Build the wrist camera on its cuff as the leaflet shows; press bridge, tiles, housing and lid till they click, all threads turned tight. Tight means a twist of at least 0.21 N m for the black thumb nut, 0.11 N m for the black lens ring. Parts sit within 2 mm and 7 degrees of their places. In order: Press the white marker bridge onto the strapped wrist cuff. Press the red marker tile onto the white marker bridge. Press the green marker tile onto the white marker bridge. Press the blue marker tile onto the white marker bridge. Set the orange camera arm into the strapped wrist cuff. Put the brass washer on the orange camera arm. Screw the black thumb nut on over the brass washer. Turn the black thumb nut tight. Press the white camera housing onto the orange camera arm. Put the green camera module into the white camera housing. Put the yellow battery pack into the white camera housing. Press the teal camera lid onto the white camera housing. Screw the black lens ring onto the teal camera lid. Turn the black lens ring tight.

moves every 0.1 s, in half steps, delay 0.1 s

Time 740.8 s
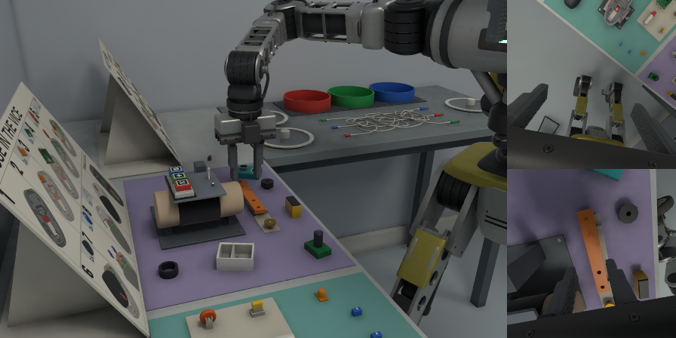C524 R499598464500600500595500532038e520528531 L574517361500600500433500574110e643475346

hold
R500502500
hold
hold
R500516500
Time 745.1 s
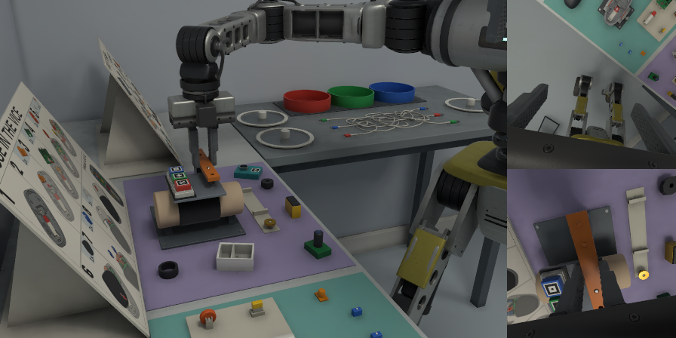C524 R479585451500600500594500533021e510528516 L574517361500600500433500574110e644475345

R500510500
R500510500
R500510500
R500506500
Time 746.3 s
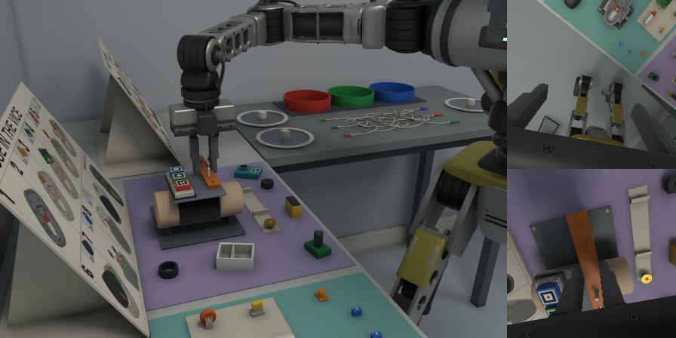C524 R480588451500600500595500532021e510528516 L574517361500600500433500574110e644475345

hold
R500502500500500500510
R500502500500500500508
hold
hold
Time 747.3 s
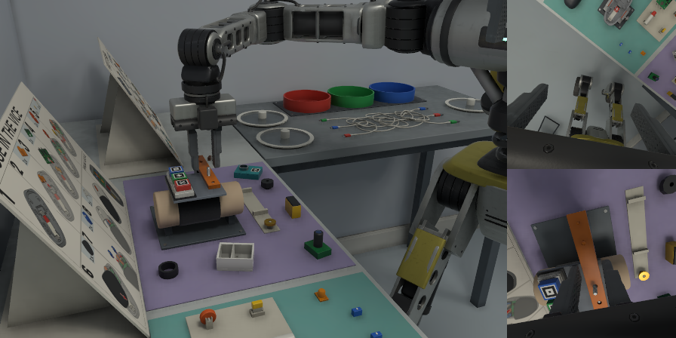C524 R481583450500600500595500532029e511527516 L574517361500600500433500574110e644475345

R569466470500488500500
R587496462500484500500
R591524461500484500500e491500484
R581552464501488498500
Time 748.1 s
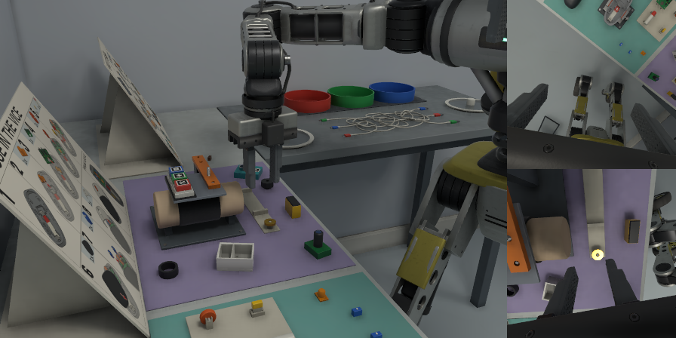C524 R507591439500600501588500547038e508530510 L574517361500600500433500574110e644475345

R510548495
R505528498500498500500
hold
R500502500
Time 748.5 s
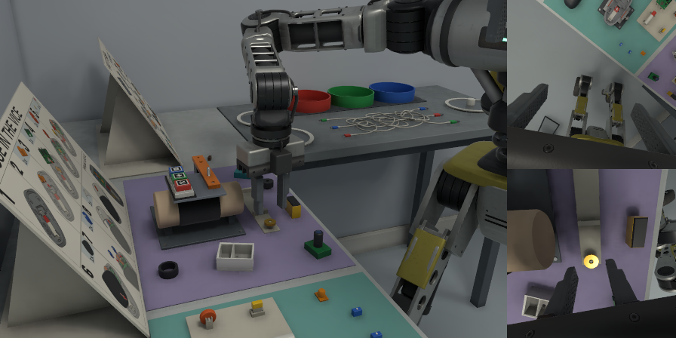C524 R510602438500600500588500548038e508533508 L574517361500600500433500574110e644475345

hold
hold
R498514499
R498528499
R498530499
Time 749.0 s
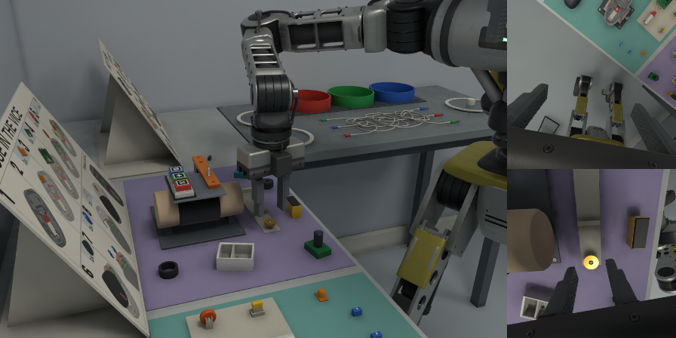C524 R510604438500600500588500548038e508534508 L574517361500600500433500574110e644475345

R500522500
R500512500
hold
R500502500
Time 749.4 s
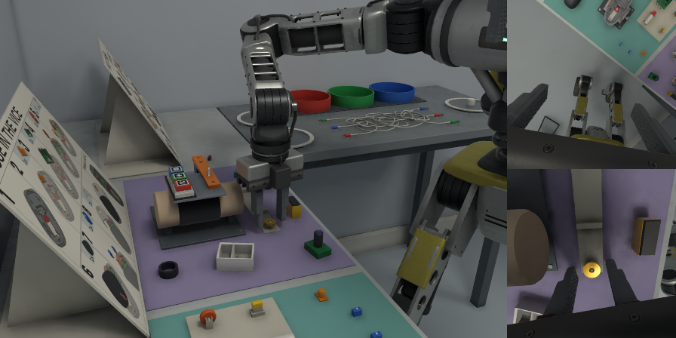C524 R510608437500600500588500548038e508535507 L574517361500600500433500574110e644475345

R500502500500500500462
hold
hold
hold
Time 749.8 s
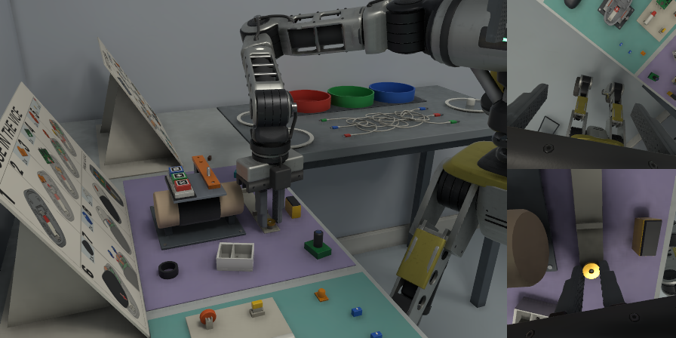C524 R510608437500600500588500548021e508536507 L574517361500600500433500574110e644475345

R500496500
R500488500
R499474502
R495456502
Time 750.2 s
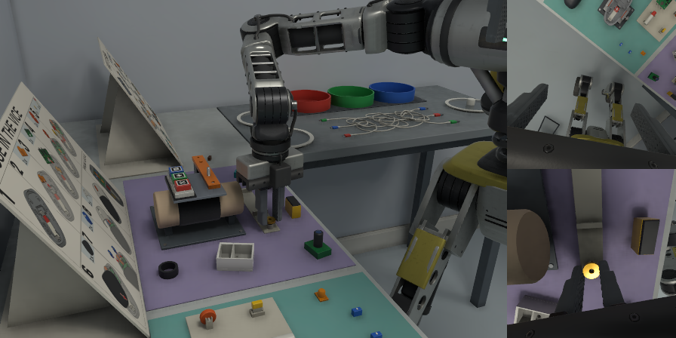C524 R510606438500600500588500548021e508535507 L574517361500600500433500574110e644475345

R489440502e500474511
R482424502500498500500e500468511
R475414506
R460420511500496500500
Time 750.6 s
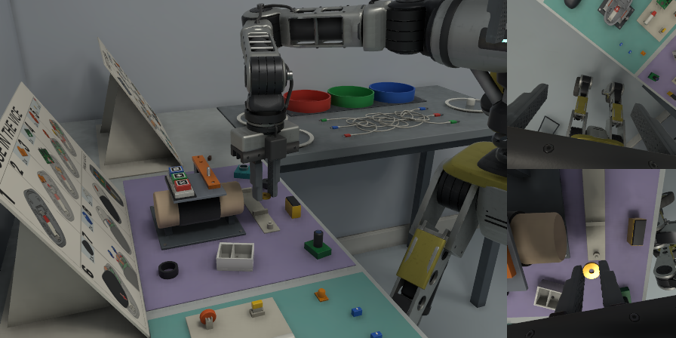C524 R507592438500600500587500549021e508530510 L574517361500600500433500574110e643475346

R441434515500494500500
R428448516500492500500
R421460518500492500500
R425480517500494500500
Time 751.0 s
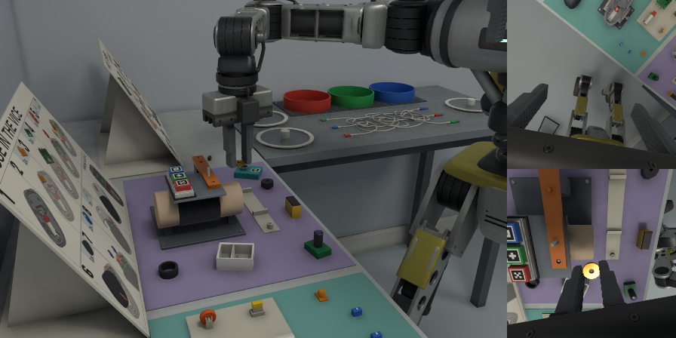C524 R492578442500600500585500553021e509526512 L574517361500600500433500574110e643475346

R438500513502494501500
R459516508
R479522505
R493516502
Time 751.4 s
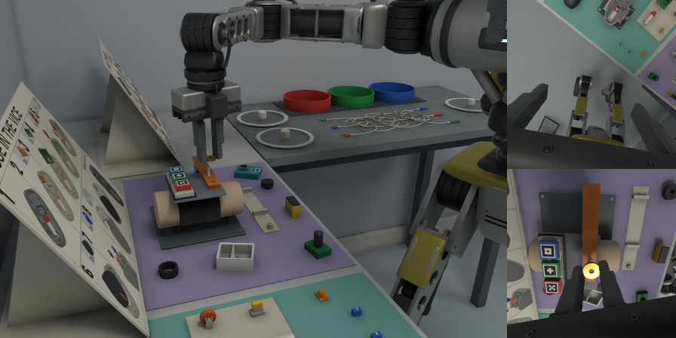C524 R482580444500600500583500556021e508527511 L574517361500600500433500574110e644475346

R497506501
hold
hold
R501504498
R501508498
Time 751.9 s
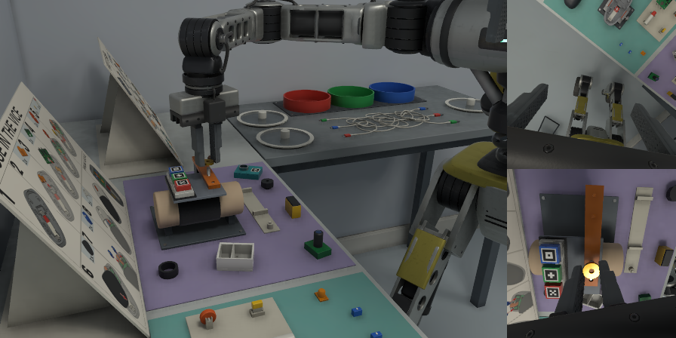C524 R482580444500600500583500556021e508527511 L574517361500600500433500574110e643475346

R501510498
R500510500
R500512500
R500516500
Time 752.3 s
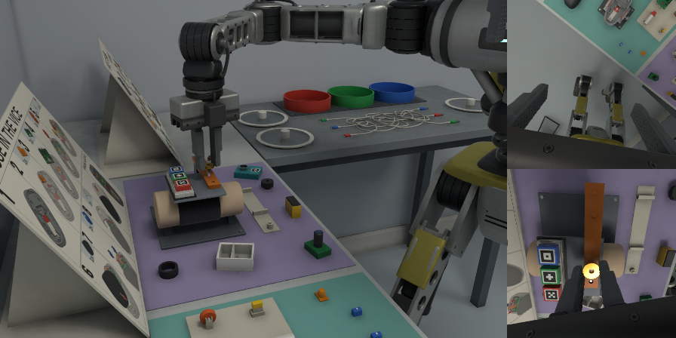C524 R482583444500600500583500556021e508527511 L574517361500600500433500574110e643475346

R500518500
R500516500
R500510500
hold
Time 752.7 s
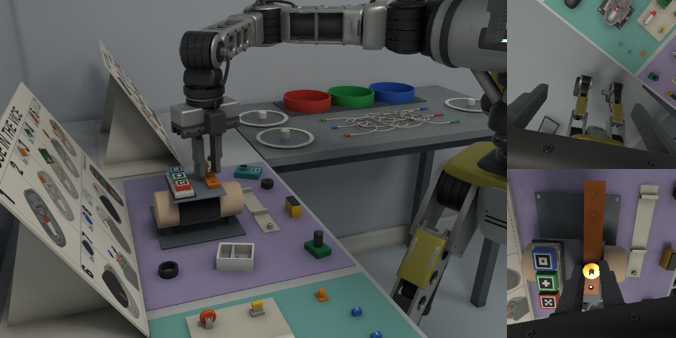C524 R482586444500600500583500556021e508528511 L574517361500600500433500574110e643475346

hold
R500500500500500500510
R500500500500500500509
hold
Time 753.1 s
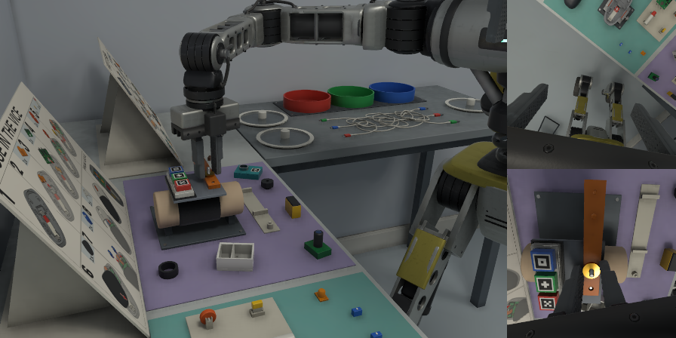C524 R482586444500600500583500556030e508528511 L574517361500600500433500574110e643475346

hold
R502494501
R503484503498498499500
R507468509498496499513
R513452517499492497500
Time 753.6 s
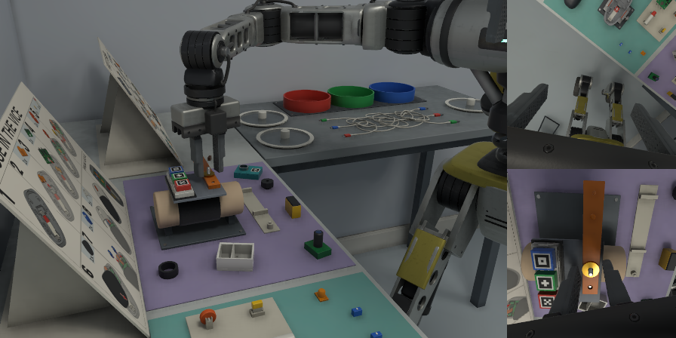C524 R482584444500600500583500556031e509528512 L574517361500600500433500574110e643475346

R525456535499486497500
R541478556496478494500
R550508567495474492500
R550534567495474492500
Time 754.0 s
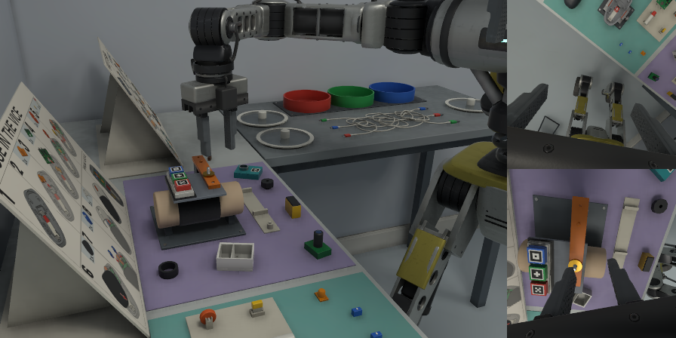C524 R489577453503600498575499566043e515526524 L574517361500600500433500574110e643475346

R549548565495474492500
R549552565495474492500
R550552565495474492500
R549552565494476493500
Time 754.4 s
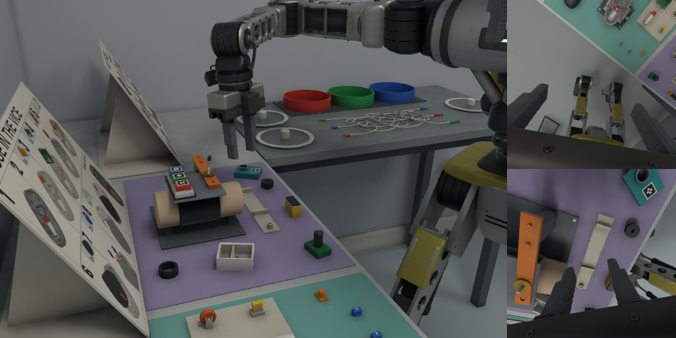C524 R498586466509599495562498578043e523526534 L574517361500600500433500574110e643475346

R542552558494478493500e550496544
R534550547495482496500e538500531
R526542533497486497500
R517530523499492497500
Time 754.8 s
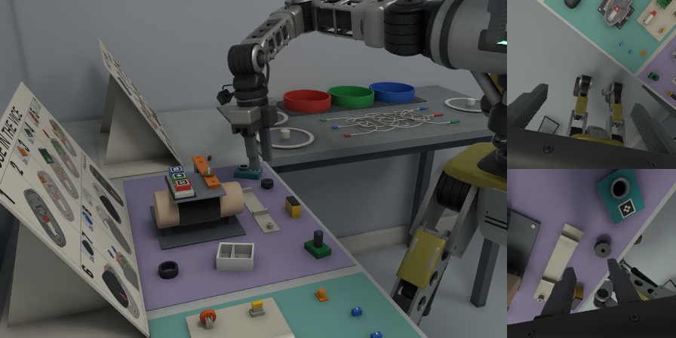C524 R508598479514599492548500588043e535525544 L574516361500600500433500574110e643476346

R510520514498496499500
hold
R502502501
hold
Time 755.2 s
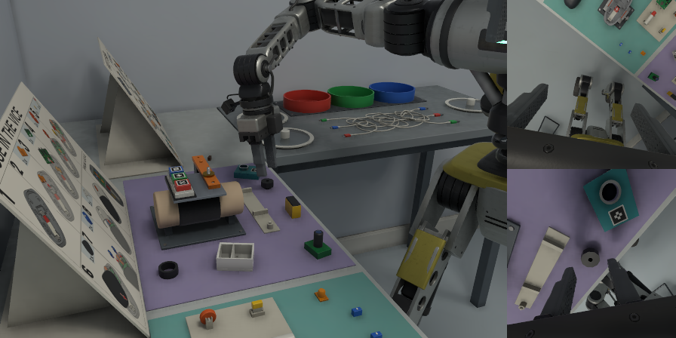C524 R510601481515599492545501589043e536524545 L574517361500600500433500574110e643476346

hold
R498516499
R498530499501500498500
R498532499
R498524499
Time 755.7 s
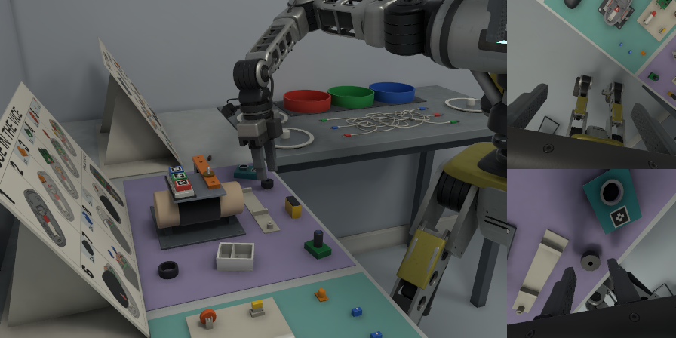C524 R510605481516598492545500589043e535525544 L574517361500600500433500574110e643476346

R500520500
R500516500
R500510500
R500506500502500501460
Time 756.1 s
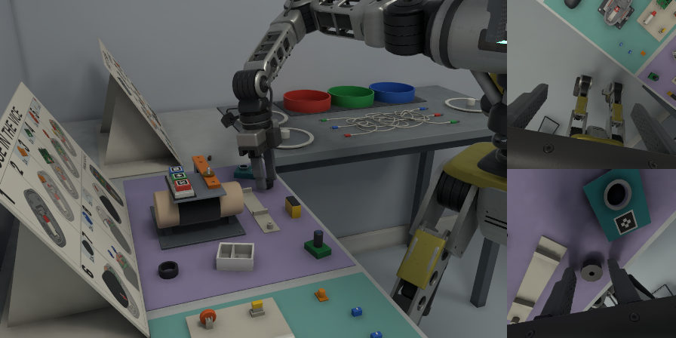C524 R510609481516598492545500589043e533525543 L574517361500600500433500574110e643476346

R500502500502500501460
R500500500500500500463
hold
R500498500
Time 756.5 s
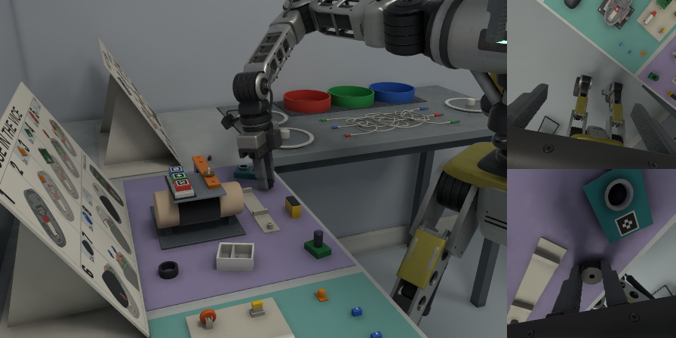C524 R510610481516598492545500589026e533525542 L574517361500600500433500574110e643476346

R499488497500498500500
R498474495500496500500
R490458486499488502500
R481448476499478502500
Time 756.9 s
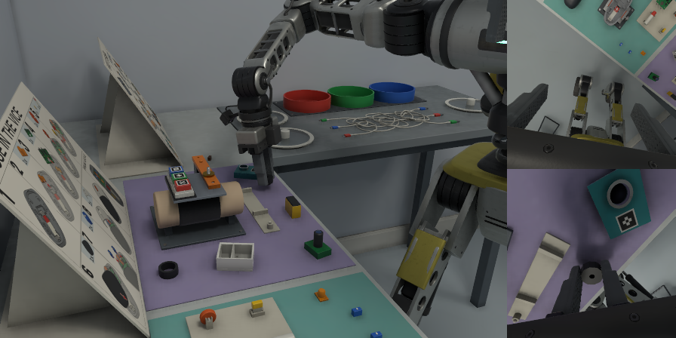C524 R509605480515599493541500591026e533525543 L574517361500600500433500574110e643476346

R468442459501464503500
R460440447501454503500
R454440438501448503500
R453442436501446503500
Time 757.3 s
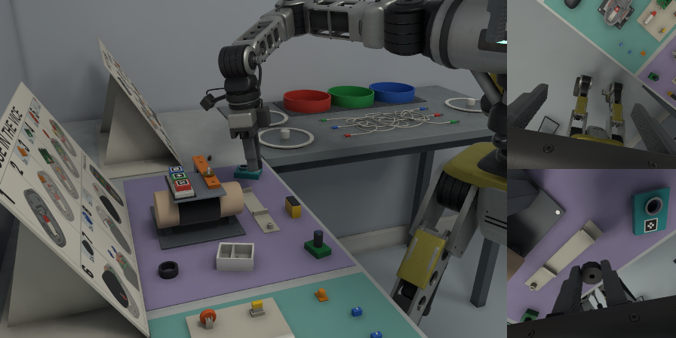C524 R501592469515599498511500599026e524527535 L574517361500600500433500574110e643476346

R451444435502444501500e439498428
R451446435500444500500e444492426
R451446435501446498500e448490421
R453450438503446499500e457492420
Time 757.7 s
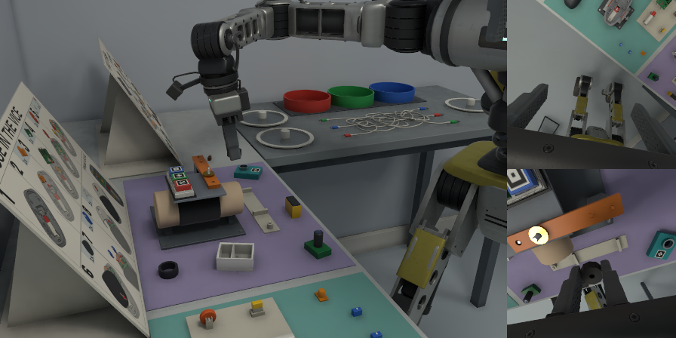C524 R490580455515599505470500595026e512526519 L574517361500600500433500574110e644475346

R458470442501450498500e465494421
R463496450501456498500e475498435
R474514467500470500500e483502453
R484520481500482500500e491504478
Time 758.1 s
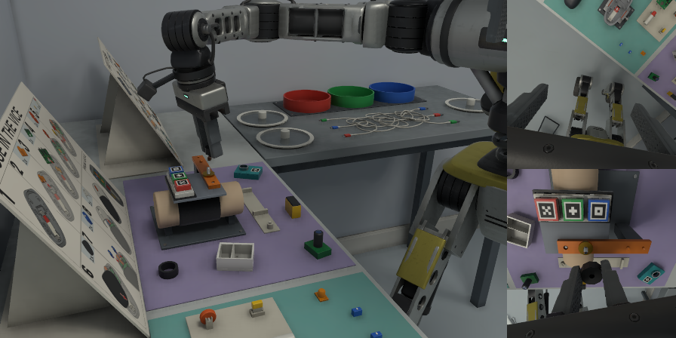C524 R483577445514598510442500581026e506526504 L574517361500600500433500574110e644475346

R495514492
hold
R500500500
hold
R500502500
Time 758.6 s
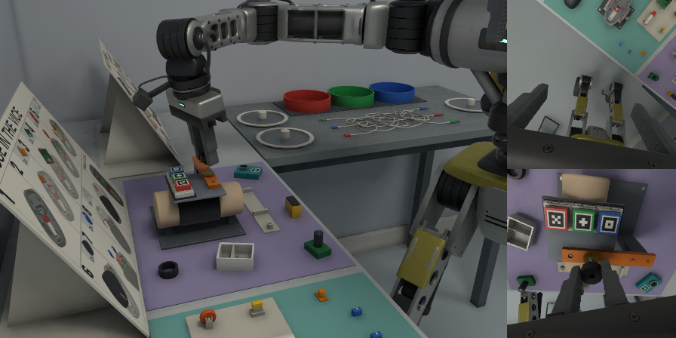C524 R482579444514598511439500579026e505526503 L574517361500600500433500574110e643475346

R500506500
R500508500
R499510502
R500510500
